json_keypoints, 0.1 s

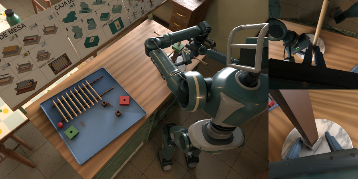R 497 119 860, 3 85 -52, 100 -4 0, 67. L 417 48 1014, 2 1 -100, -68 73 0, 9. Base. Camera -382 544 1916, 53 -10 -84, -11 -99 4
{"right": {"points": [493.5, 16.5, 922.5, 454.0, 120.2, 859.6, 540.4, 117.1, 859.7]}, "left": {"points": [414.8, 46.1, 1134.4, 406.9, 58.2, 1014.4, 426.4, 37.2, 1014.4]}, "base": [0.0, 0.0, 0.000]}

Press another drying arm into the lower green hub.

{"right": {"points": [491.8, 16.4, 901.8, 451.9, 116.3, 833.2, 538.3, 113.5, 833.3]}, "left": {"points": [418.1, 47.5, 1133.4, 412.8, 56.2, 1013.4, 426.4, 41.6, 1013.4]}, "base": [0.2, 0.1, 0.000]}
